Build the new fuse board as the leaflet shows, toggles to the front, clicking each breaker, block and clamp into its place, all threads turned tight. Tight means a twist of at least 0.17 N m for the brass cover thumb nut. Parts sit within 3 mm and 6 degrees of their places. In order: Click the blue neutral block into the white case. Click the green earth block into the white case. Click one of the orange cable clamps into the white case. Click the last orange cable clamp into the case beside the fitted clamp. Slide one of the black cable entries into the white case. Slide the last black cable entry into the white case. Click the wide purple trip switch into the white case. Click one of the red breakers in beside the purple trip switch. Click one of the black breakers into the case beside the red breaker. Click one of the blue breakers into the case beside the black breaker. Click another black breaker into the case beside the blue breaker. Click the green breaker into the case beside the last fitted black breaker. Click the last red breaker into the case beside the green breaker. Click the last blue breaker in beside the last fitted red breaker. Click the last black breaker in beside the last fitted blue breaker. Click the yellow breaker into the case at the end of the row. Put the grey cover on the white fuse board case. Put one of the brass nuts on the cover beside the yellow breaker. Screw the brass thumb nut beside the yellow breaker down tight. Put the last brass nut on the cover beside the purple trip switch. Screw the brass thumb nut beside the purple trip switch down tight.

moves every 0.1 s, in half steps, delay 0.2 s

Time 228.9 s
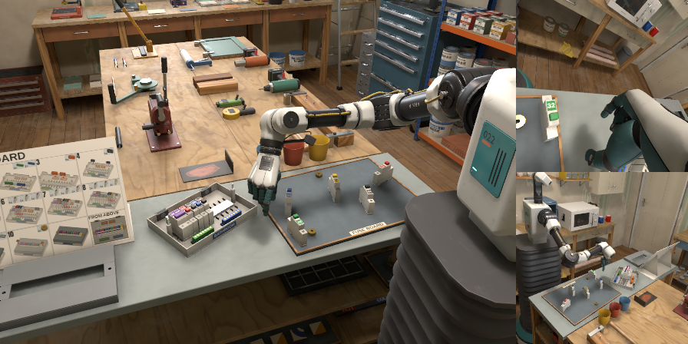C532 R504673491500600500475500403037t515511624i515582625m507543574r490540566l479539559e586621526

R554496479500434500500
R551496481500440500500
R538496485499452498500
R526496489500466497500
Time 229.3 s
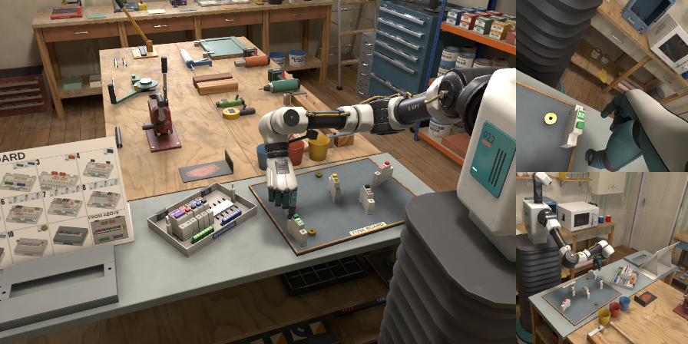C532 R515673487499600500522500402037t515511624i515582625m507543574r490540566l479539559e585624524

R513498494
R505498497502494499500
hold
hold
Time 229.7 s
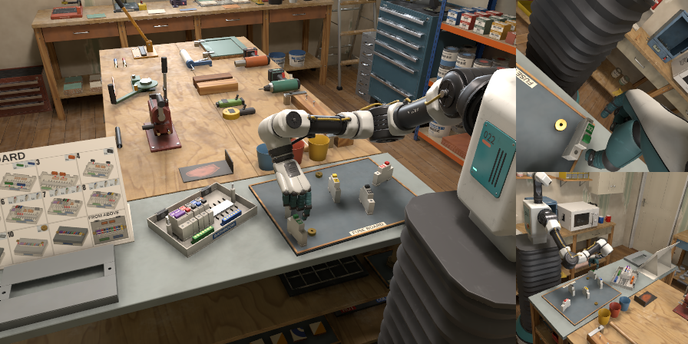C532 R521672485500600500545500411037t515511624i515582625m507543574r490540566l479539559e584627521

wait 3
R499498498
hold
R500498497
R500498497
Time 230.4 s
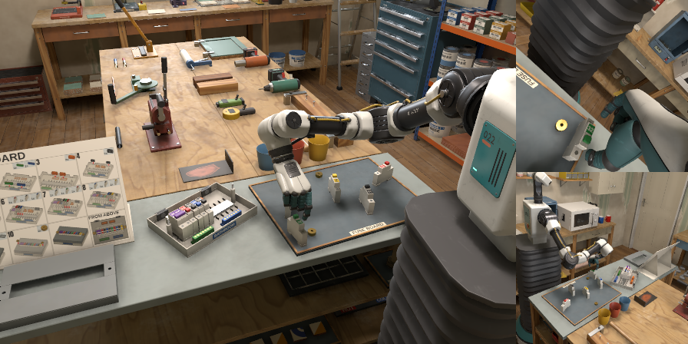C532 R521672485500600500546500411037t515511624i515582625m507543574r490540566l479539559e584628520

hold
R500500497
R502508499500502500500
R503520498
R503534498500502500500
R503540498500502500500
